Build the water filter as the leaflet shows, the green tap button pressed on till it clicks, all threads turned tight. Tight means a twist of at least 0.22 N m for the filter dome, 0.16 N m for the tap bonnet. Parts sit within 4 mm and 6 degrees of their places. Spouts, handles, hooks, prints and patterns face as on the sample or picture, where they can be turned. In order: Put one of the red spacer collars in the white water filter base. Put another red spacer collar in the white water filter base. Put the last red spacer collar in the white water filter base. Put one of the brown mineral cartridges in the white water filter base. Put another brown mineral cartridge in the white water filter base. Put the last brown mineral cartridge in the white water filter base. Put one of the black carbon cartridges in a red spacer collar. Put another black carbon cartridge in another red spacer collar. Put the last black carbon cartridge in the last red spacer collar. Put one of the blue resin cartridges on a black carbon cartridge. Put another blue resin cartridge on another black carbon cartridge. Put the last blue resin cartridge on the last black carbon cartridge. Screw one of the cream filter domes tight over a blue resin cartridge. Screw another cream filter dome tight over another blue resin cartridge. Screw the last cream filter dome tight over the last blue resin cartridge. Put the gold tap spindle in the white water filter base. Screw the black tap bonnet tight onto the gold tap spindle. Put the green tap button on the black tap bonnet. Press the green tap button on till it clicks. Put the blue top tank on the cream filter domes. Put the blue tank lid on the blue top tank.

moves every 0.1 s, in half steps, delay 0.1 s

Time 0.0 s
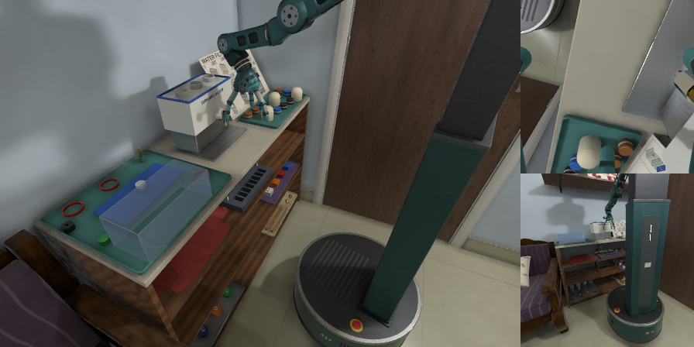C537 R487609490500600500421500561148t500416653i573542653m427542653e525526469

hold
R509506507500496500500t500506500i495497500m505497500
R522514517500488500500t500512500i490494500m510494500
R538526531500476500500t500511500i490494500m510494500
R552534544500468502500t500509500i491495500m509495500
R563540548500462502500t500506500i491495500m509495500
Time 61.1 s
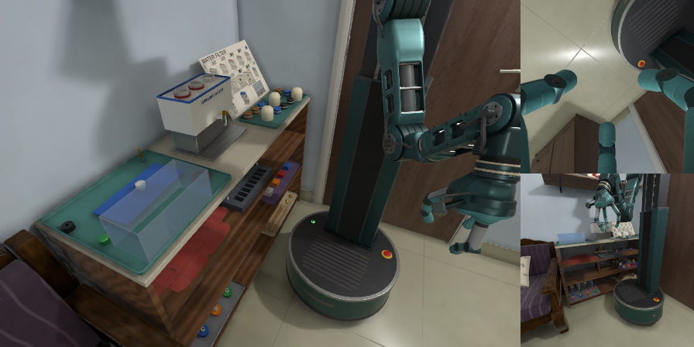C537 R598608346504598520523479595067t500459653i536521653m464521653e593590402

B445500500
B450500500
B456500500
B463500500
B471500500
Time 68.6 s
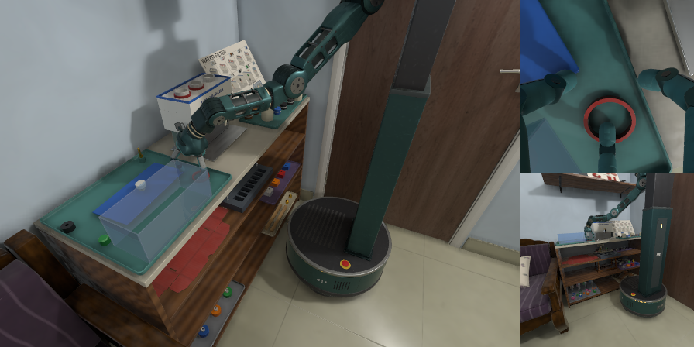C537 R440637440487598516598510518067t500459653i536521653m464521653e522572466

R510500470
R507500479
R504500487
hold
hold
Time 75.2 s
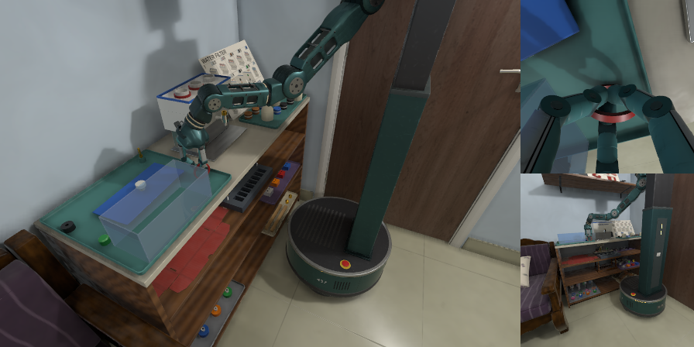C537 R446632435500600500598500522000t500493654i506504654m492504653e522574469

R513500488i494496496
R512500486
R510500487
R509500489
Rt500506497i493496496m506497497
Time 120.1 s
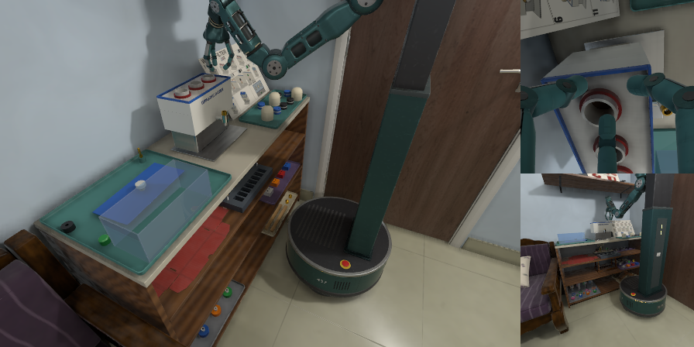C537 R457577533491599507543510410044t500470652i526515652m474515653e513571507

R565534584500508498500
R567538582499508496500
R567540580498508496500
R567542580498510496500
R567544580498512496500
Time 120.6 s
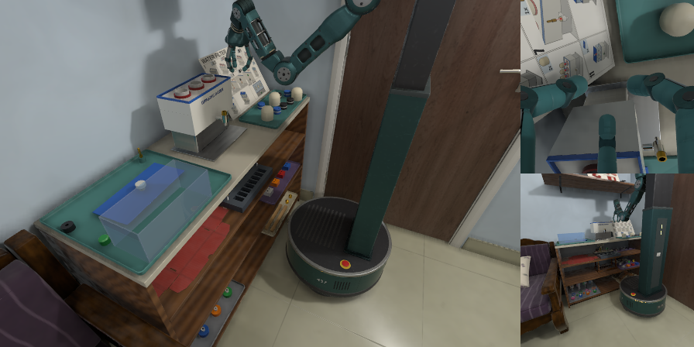C537 R475586555493600506538509408044t500470652i526515652m474515653e525581519

R568546578498510496500
R568546576498510498500
R568546578498510498500
R566544578498510496500
R566544578498510496500
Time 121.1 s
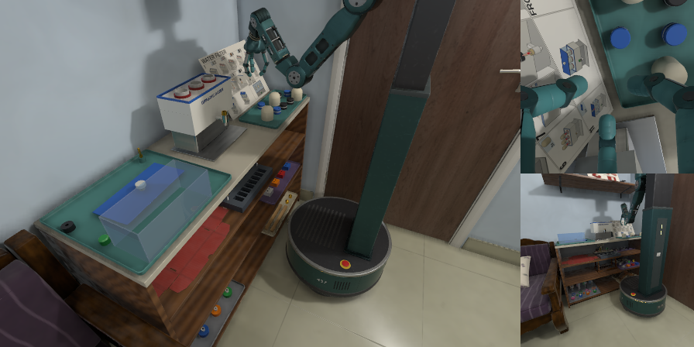C537 R493598575495600504529505404044t500470652i526515652m474515653e539587528

R566546578499510496500
R568546578500510498500
R568544578498510498500
R566544576498510498500
R562546573498510498500
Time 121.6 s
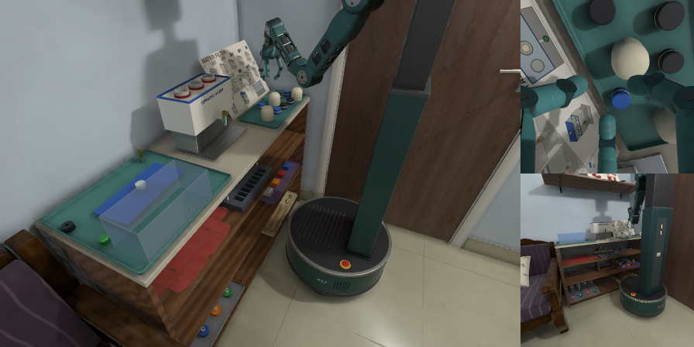C537 R511610596498600502520502402044t500470652i526515652m474515653e550589535

R550544560500508498500
R533538540500504498500
R516524518
R507510505
R502502500502502500500
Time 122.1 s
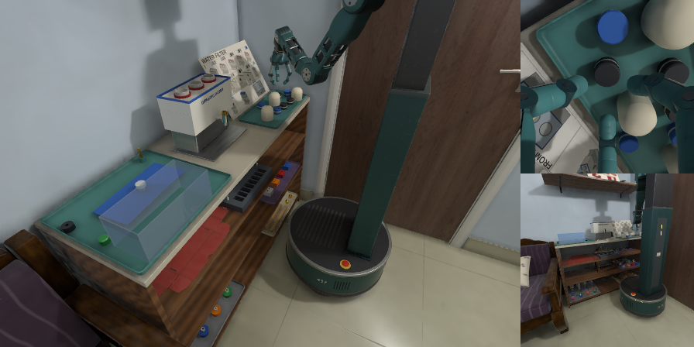C537 R522620609500600500515500401044t500470652i526515652m474515653e555589539

hold
hold
R496520499
R491540495
R493558495
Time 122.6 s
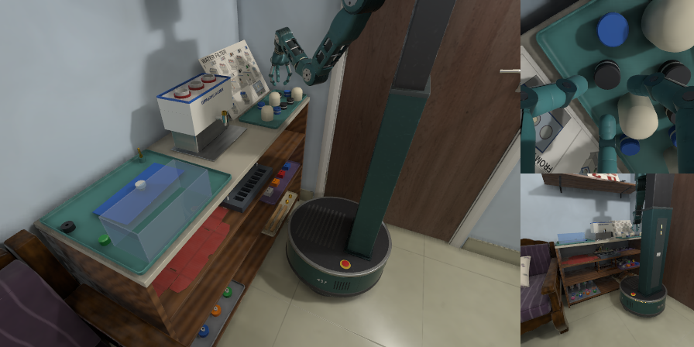C537 R522622609500600501514501401044t500469652i526515652m474515653e555589539

R496560497
R498554498
R500540500
R500520500
R500506500
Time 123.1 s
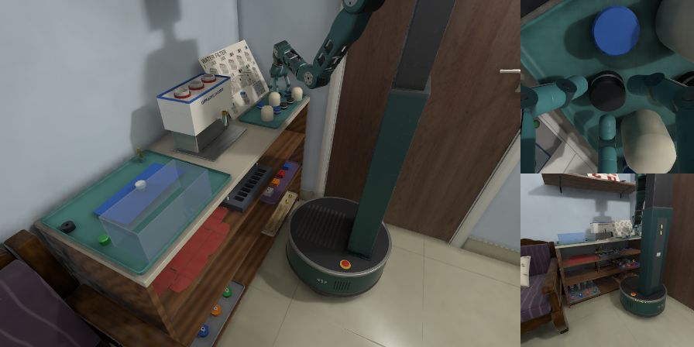C537 R521636608500600500514500401044t500470652i526515652m474515653e557591536

hold
hold
Rt500505500i496498500m505497500
hold
Rt500505500i496498500
Rt500505500i496497500m505497500
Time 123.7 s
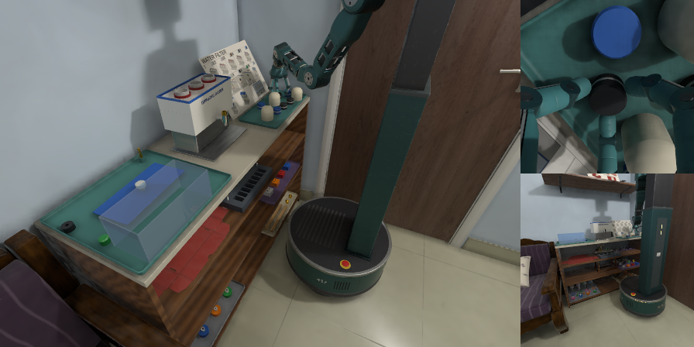C537 R521637608500600500514500401036t500474652i524514652m478513653e557591535

Rt500500501i498499500m501500500
Rt500504498i494496497m507496497
Rt500509496i488493494m513493494
Rt500514494i483490492m517490491
R500490500
R500472500i484491493
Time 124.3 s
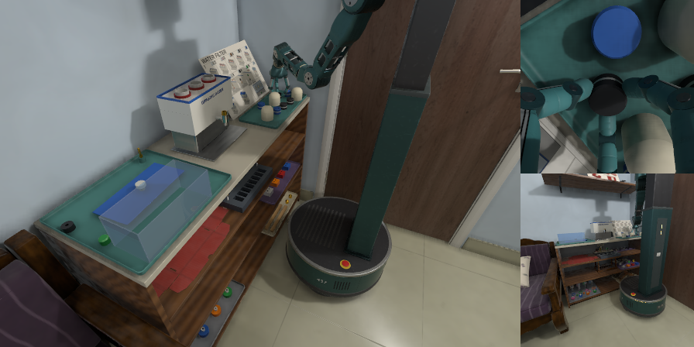C537 R521636608500600500514500401032t500476652i522512652m480512652e557591535

R493448495500498500500t500512495
R481428480500496500500
R465422462500492500500
R448430444500488500500
R437440431500486500500
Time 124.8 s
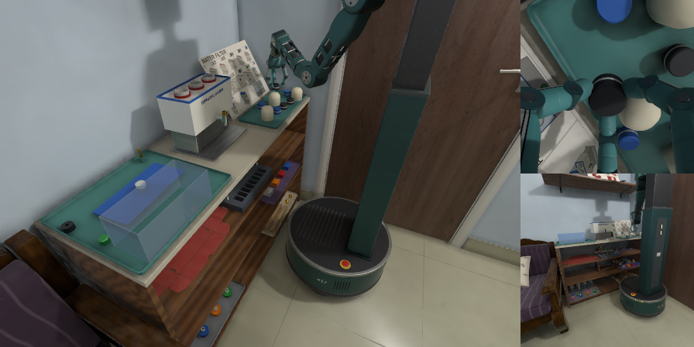C537 R516621603500600501518501402032t500476652i522512652m480512652e554590536

R430446428500484500500
R430448426500484500500
R432448428500484500500
R434448428500486500500
R434448426500486500500
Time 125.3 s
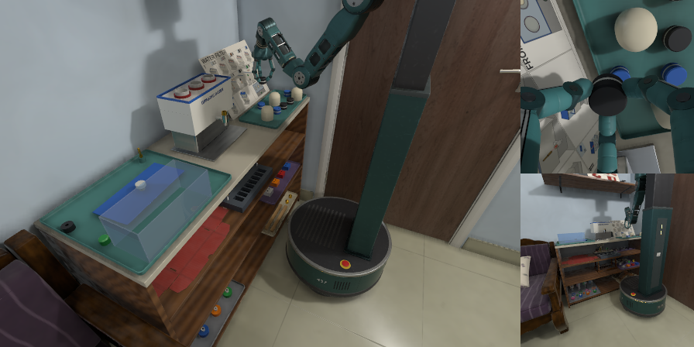C537 R498607584500600502532502405032t500476652i522512652m480512652e545589531

R432448426500484500500
R432450426500484500500
R432450426500484500500
R432450424498484500500
R434448426498486500500
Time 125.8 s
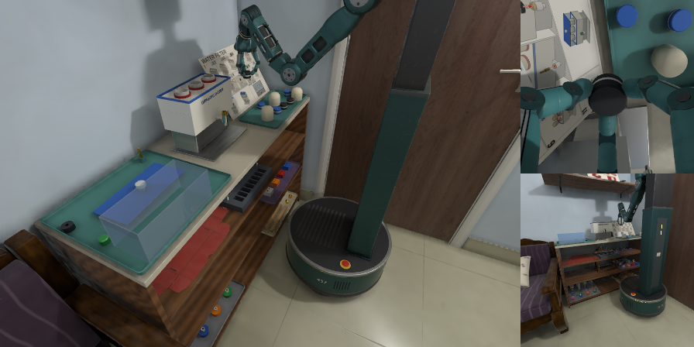C537 R480593565499600503545503411032t500476652i522512652m480512652e531583526

R434446428500486500500
R434446428500486500500
R434446426500484500500
R434450424500486500500
R435458420498486500500
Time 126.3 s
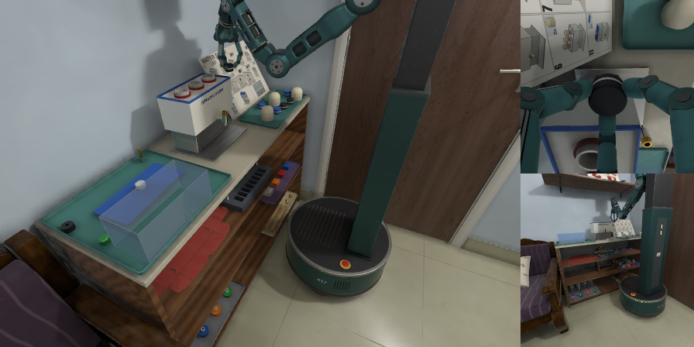C537 R463579545499600503556503417032t500476652i522512652m480512652e517573518

R435470418496488501500
R437482417496490501500
R449496430498492500500
R468510452498494500500
R483514476
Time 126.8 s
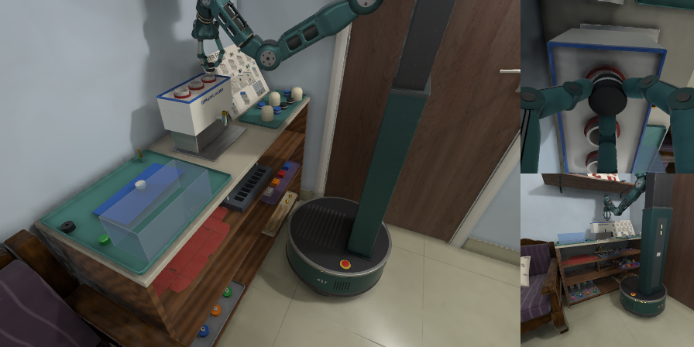C537 R447574525500600501564501423032t500476652i522512652m480512652e507562507

R493510493
R500504500500500500500
hold
hold
R500504502
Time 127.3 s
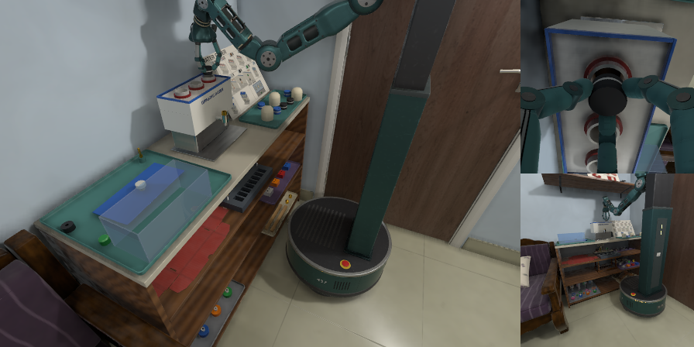C537 R446576523500600500565500424032t500476652i522512652m480512652e506563505

R500508502
R502510502i485490493m515491493
R502510502
R500512500i485490493
R500514500i485490493m515491493
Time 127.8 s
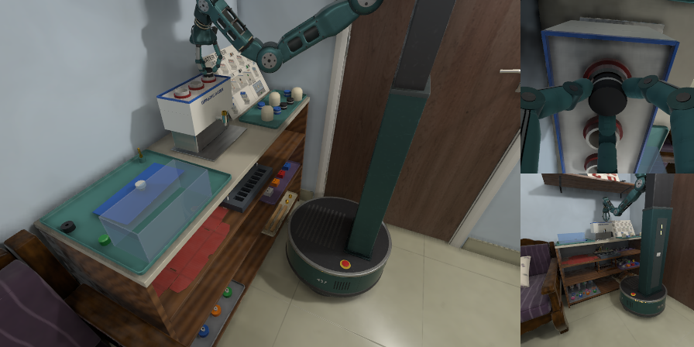C537 R446578524500600500565500424032t500476652i522512652m480512652e507564505

R500512500i485490493m515491493
R500510500i485490493m515491493
Ri485490493m515491493
Ri485490493m515491493
Ri485490493m515491493
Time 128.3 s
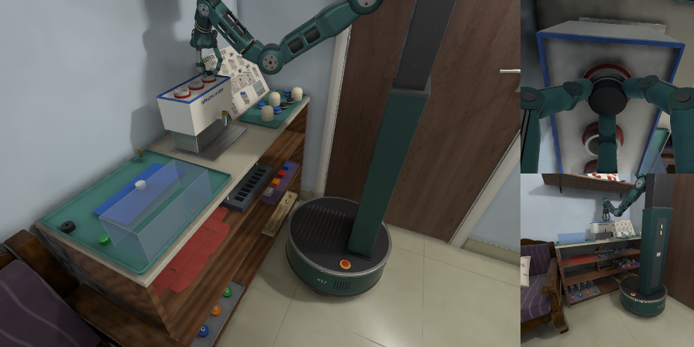C537 R446581523500600500565500424032t500476652i522512652m480512652e508565505

Ri485490493m515491493
Rt500510496i489492495m511493495
Rt500503499i496497499m504498499
Rt500499500i501500500m499500500
Rt500499500
Rt500498500i501501500m499501500
Rt500498500i502501500m498501500
Rt500496500i503502500m497502500
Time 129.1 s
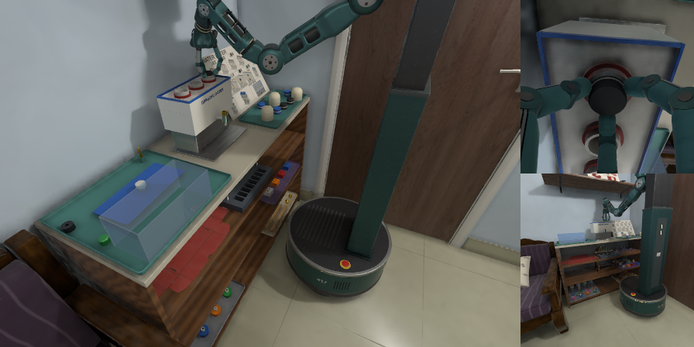C537 R446581524500600500565500424036t500473652i524514653m478513653e508565505

Rt500497500m496502500
hold
Rt500499500
R500496500
R500480500
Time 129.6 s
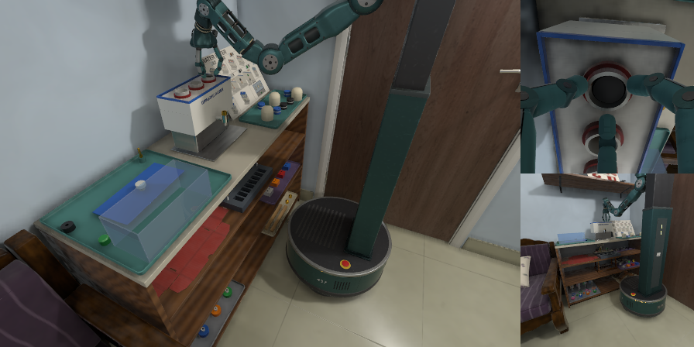C537 R446581524500600500565500424044t500470653i526515653m474515653e508565505

R505464505
R524460527502502502500
R547472550502504504500
R565502568502506504500
R574530575502508504500
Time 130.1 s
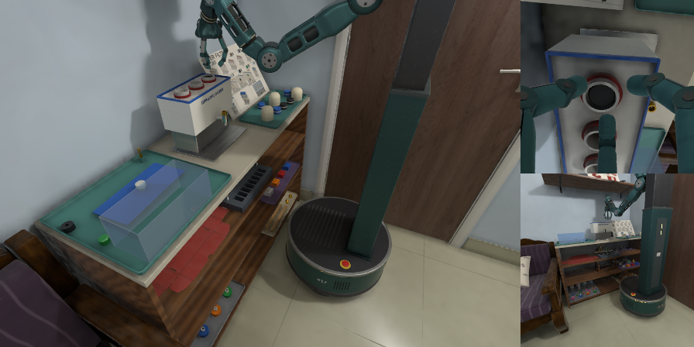C537 R452574530498600502563503422044t500469653i526515653m474515653e508564508

R578544575502510504500
R580546570502512502500
R583546566502514500500
R585546564502516500500
R587546561500516498500
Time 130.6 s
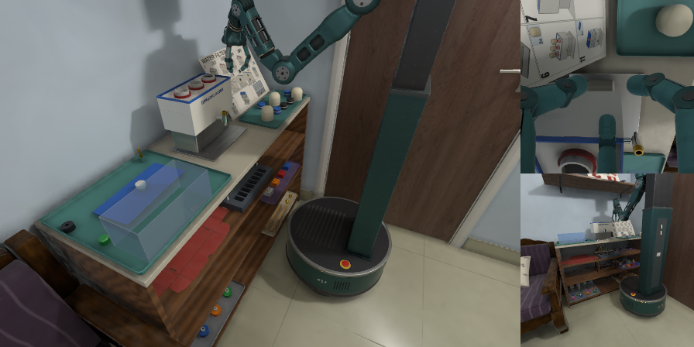C537 R474585549495600504554506416044t500469653i526515653m474515653e522579518

R588546559500516498500
R588546559500518498500
R588548559498518496500
R590548557498518496500
R590548557498518498500
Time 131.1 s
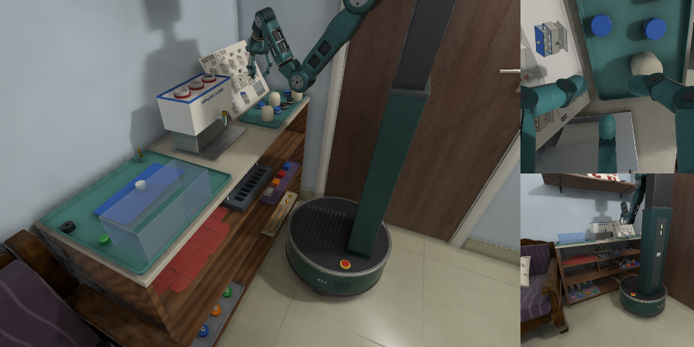C537 R497597565498600503541503409044t500469653i526515653m474515653e540589523

R588548557500518498500
R588546559500518498500
R590546557498518498500
R590546557498518498500
R586548556498518498500
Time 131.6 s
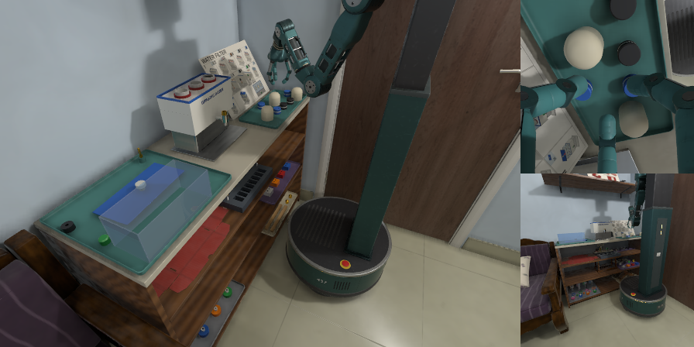C537 R521610580499600501525501403044t500469653i526515653m474515653e556596524

R579546550500516498500
R557542537500512498500
R533534522
R513522508
hold
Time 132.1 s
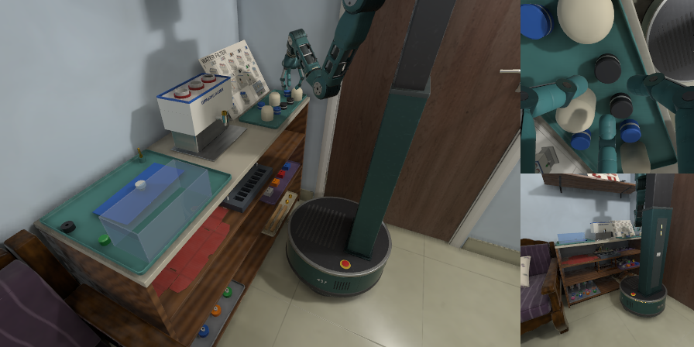C537 R536620590500600500515500401044t500469653i526515653m474515653e565598524

hold
R500498500500502500500
hold
hold
R500520500
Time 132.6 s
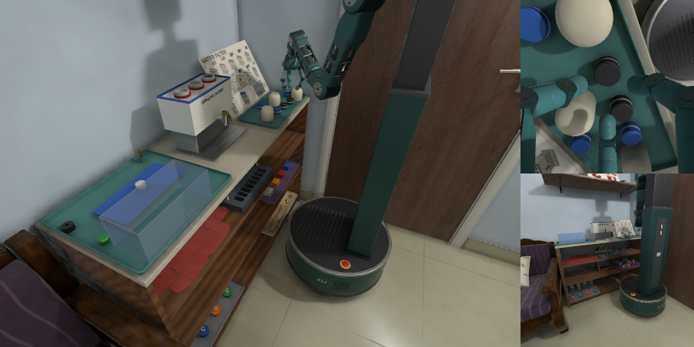C537 R536621590500600500514500401044t500469653i526515653m474515653e565598523

R500540498
R500558498
R500562500
R500554500
R500538500
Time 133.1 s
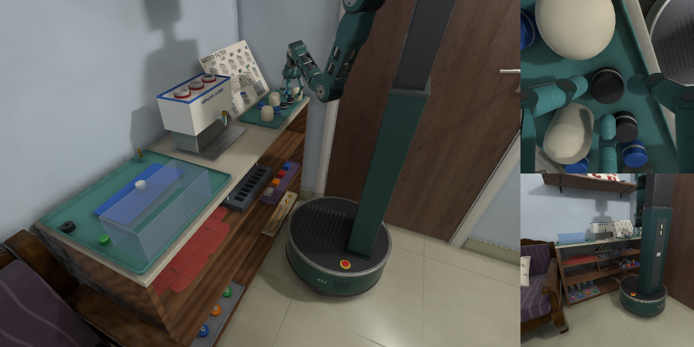C537 R536633590500600500514500401044t500469653i526515653m474515653e568600519

R500520500502500500500
hold
hold
hold
Rt500505500i495497500m505497500
hold
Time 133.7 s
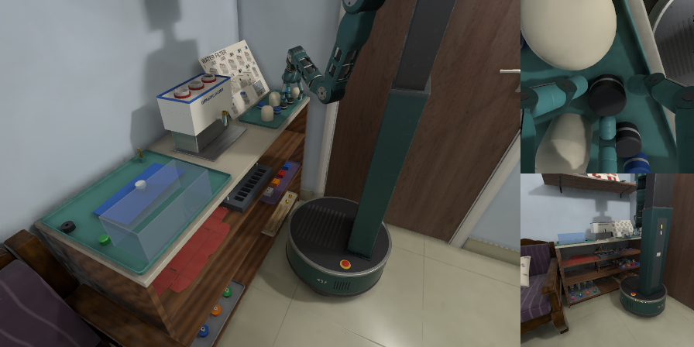C537 R536636590500600500514500401044t500469653i526515653m474515653e569600517

Rt500505500m505497500
Rt500505500i495497500m505497500
Rt500501499i498499499m502499499
Rt500506497i492495496m508495496
Rt500511495i486492493m514492492
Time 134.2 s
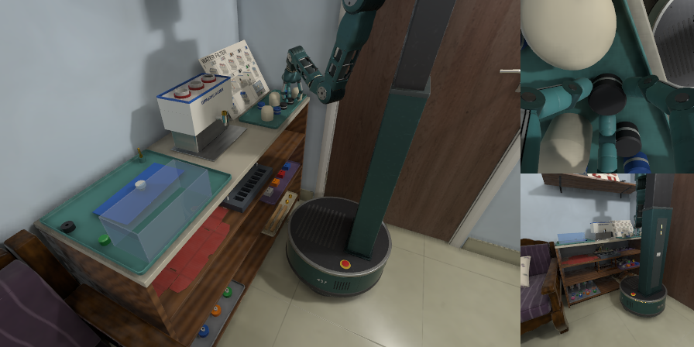C537 R536636590500600500514500401034t500474653i522513653m478513653e569600517

Rt500513495i483490492m517490491
R500490500
R500470500
R491446493500498500500
R473426481502494500500
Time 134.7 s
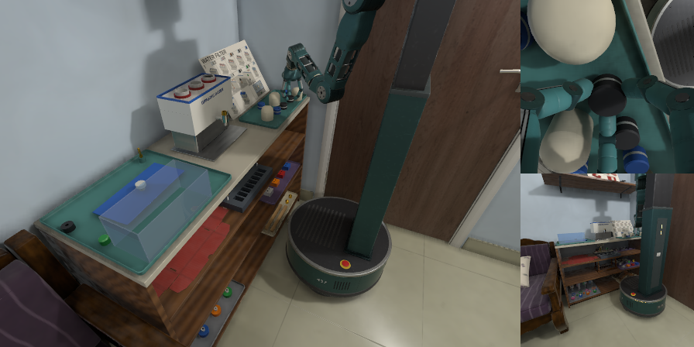C537 R536632590500600500514500401032t500476652i521512652m479512652e568600518

R451420466502490500500
R431430452504488499500
R420440444504486501500
R415444438504484501500
R415444438502484502500
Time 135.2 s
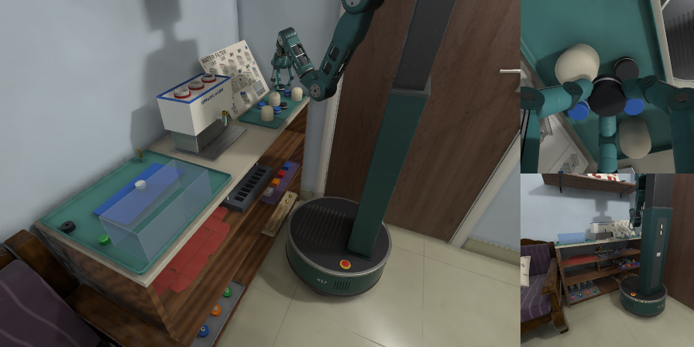C537 R520614579499600504524504403032t500476652i521512652m479512652e561598520

R418444440502486502500
R418444442504486501500
R416444442504484501500
R416442440504484501500
R416442442504484501500
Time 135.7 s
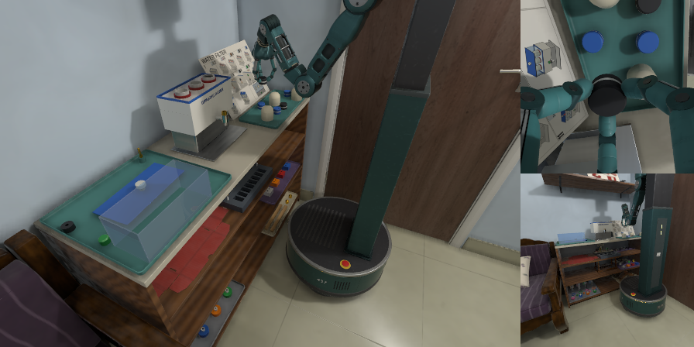C537 R498599563498600508538509408032t500476652i521512652m479512652e546593520

R418444442504486503500
R418444440502486504500
R417446438502486504500
R417448438502486502500
R419450434502488500500
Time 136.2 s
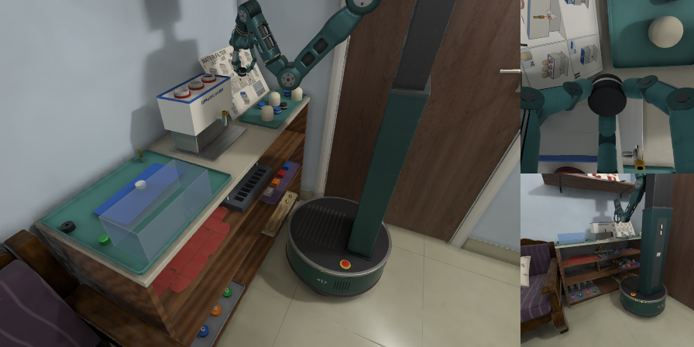C537 R476585547494599511549513414032t500476652i521512652m479512652e528584515

R420452430500490500500
R422458423498492500500
R423466421496496499500
R425474417494498497500
R428484412492500497500
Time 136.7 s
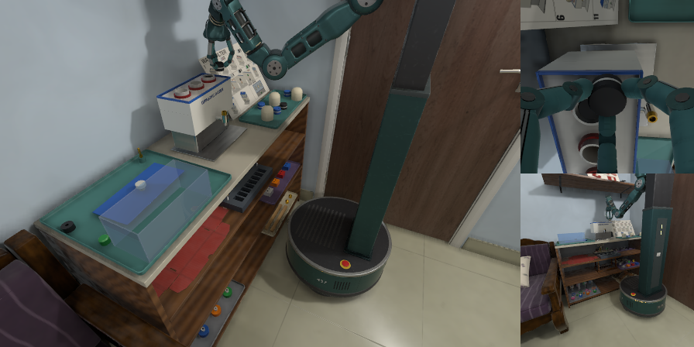C537 R455574528495599510555511417032t500476652i521512652m479512652e512570505

R430494410489500495500
R434504412489502495500
R446512426489504495500
R465520450
R483518474496502501500
